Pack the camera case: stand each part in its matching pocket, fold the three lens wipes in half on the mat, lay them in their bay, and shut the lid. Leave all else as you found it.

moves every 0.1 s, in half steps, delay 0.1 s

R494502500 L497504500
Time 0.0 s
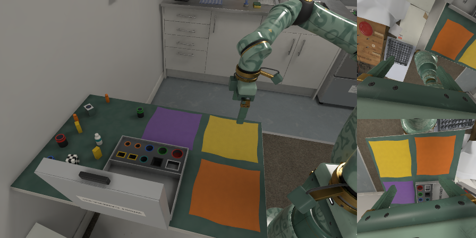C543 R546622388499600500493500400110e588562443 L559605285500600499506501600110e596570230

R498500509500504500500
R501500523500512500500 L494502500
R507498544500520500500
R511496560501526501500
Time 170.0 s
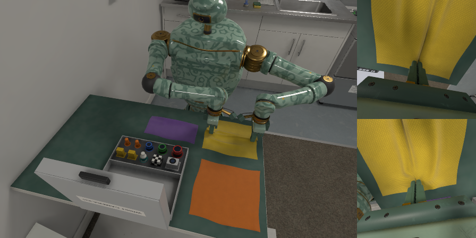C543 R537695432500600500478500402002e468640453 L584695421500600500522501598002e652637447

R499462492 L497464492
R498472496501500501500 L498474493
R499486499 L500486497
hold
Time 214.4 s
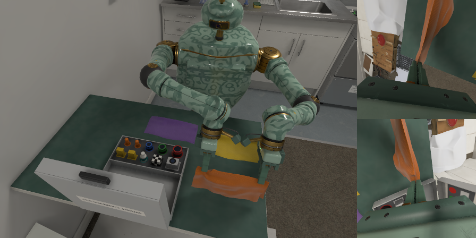C543 R520663354490591460480459411002e472615426 L565663344491591460520541589002e619638412

R488506450487500502500 L490506451487500502500
R492504464490500502500 L492504464490500502500
R495500482 L496502480
R500500497497500500500
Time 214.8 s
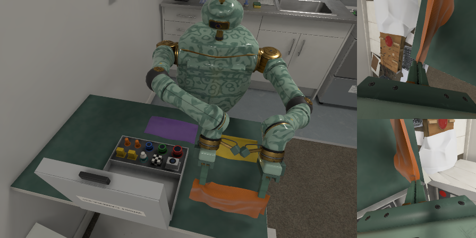C543 R517664343488587453481451415002e478618425 L562664333489587453520548585002e613638411

hold
hold
hold
hold
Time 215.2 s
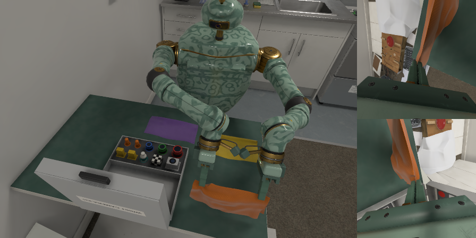C543 R517664342488587452481450415002e478618425 L562664332489587452520549585002e612639411

hold
hold
hold
hold
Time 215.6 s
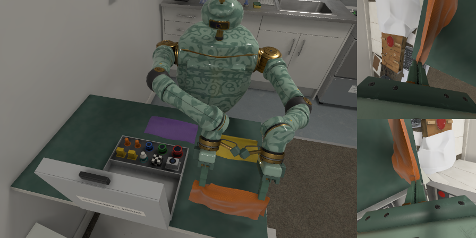C543 R517664342488587452481450415002e478618425 L562664332489587452519549585002e612639411

hold
hold
hold
hold
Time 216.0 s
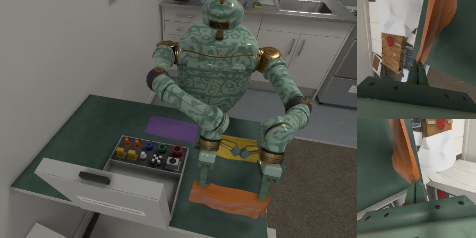C543 R517664342488587452481450415002e478618425 L562664332489587452519549585002e612639411

hold
hold
hold
hold
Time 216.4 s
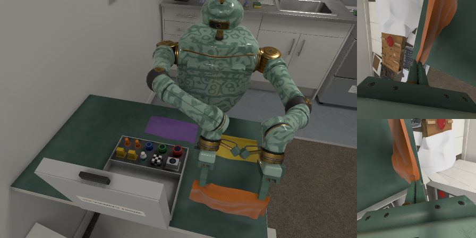C543 R517664342488587452481450415002e478618425 L562664332489587452519549585002e612639411

hold
R502504504 L500502506
R502510510 L502510510
R502518513e489516498 L504518514
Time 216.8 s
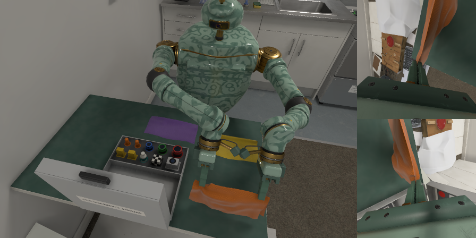C543 R517664343488587452481450415002e477618425 L562665332489587452519550585002e613639411

R504522517501500499500 L503522518
R504522520 L503524521
R504520522501500499500 L506520521
R506518524 L506518524503500500500
